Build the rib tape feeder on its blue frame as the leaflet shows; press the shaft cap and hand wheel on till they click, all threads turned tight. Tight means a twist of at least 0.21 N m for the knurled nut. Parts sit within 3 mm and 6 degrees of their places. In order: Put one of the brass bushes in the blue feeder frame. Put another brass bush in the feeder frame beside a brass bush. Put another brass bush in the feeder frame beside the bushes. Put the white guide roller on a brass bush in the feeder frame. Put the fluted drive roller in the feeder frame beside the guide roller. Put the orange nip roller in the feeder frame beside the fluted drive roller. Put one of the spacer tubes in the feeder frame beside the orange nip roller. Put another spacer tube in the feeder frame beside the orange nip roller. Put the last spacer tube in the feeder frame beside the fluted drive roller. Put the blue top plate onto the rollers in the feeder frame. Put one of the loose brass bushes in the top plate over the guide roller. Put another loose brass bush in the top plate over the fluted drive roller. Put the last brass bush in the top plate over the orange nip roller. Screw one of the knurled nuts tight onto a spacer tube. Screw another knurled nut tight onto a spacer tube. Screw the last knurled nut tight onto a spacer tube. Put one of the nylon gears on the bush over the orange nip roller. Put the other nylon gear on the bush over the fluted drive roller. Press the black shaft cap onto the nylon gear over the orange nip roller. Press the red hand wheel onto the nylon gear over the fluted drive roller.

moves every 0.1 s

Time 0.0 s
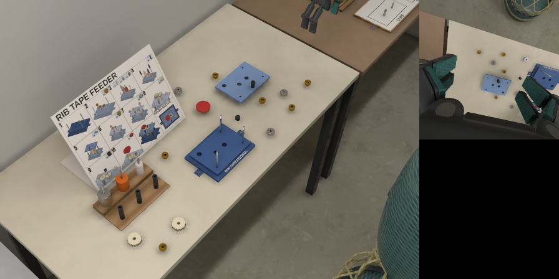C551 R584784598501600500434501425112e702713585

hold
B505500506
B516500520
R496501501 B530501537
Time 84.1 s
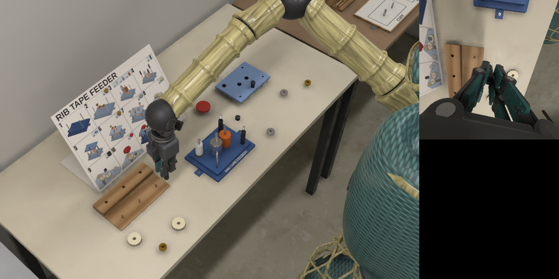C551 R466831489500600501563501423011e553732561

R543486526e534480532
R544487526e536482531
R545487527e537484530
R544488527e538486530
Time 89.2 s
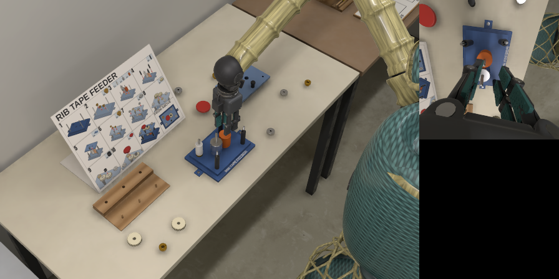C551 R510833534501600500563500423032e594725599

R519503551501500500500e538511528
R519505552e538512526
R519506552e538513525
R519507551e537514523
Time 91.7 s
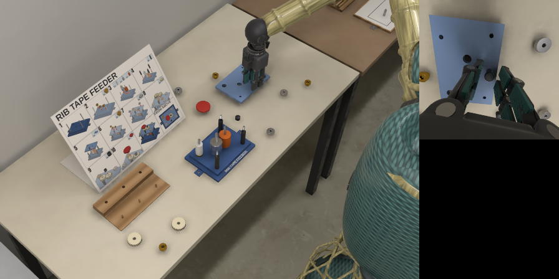C551 R535857604501600501563500423032e642752629

R500509499500500500500e498506502
hold
hold
hold
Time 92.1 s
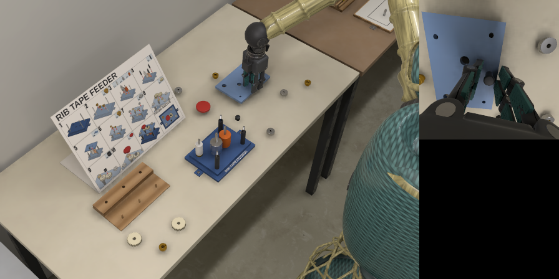C551 R536861603501600501563500423032e641754629

hold
R500500500500500500468
hold
hold
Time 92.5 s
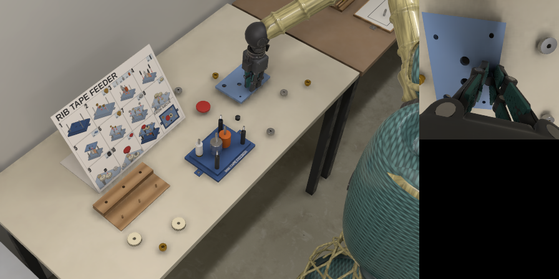C551 R536861604501600501563500423014e642754629

hold
R500498499
R500491499
R500482498
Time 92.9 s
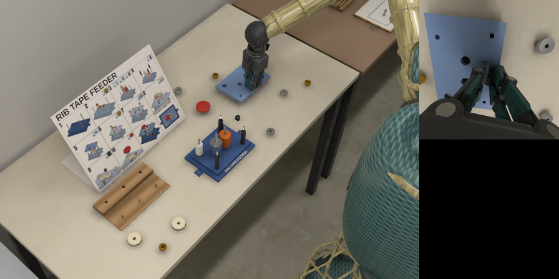C551 R536859604501600500563500423013e642753629

R498470494
R496462488501500501500e506486495
R492458476502500502500e500483493
R489462466502500502500e492479491
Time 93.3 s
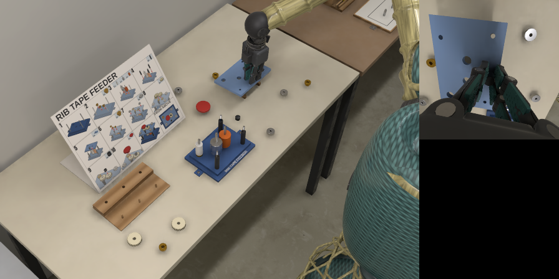C551 R534844596500600502563501422013e643748627

R488468458502500502500e483477488
R487474455e481478488
R487478453501499502500
R487480453501500502500
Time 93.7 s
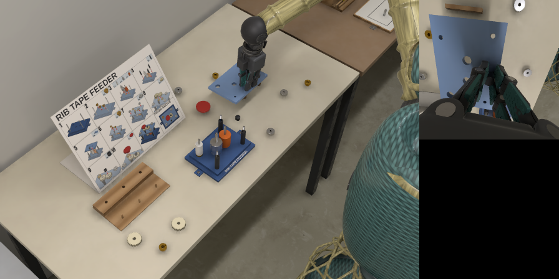C551 R528834577498600504563504423013e635738621

R486482451501500503500e473478483
R486484451e472481483
R486486451501500502500e470480480
R486488451501500502500e469480477
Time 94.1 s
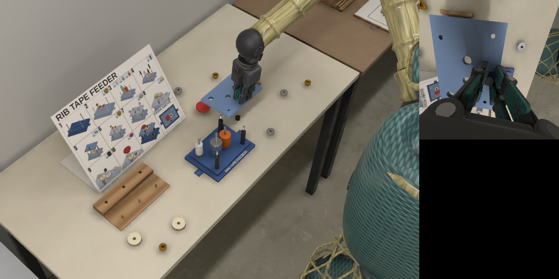C551 R523828556496600505563507423013e622728613

R486489450501500502500e467481476
R486490449502500503500e466481473
R486493450e466482472
R487496453501499502500e468486472
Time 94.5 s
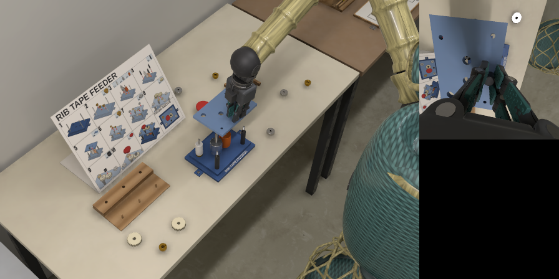C551 R517825534494600508563510423013e607720601

R489501462501499502500e472490476
R492506472501500502500
R496507485
R499507496
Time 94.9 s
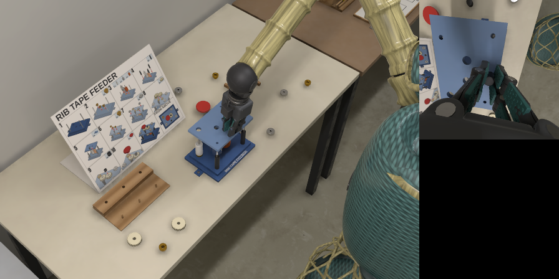C551 R514828524493599509563511423013e596717593

R500504501
hold
hold
R501497499501500502500
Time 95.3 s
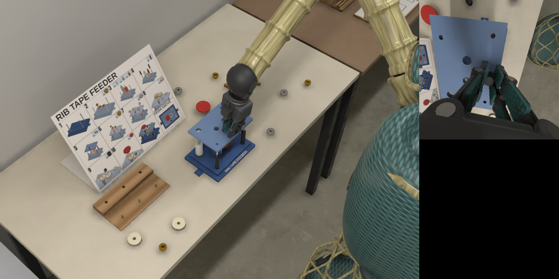C551 R514829524493599508563511423013e596718593

hold
hold
hold
hold
R500500499501500500500
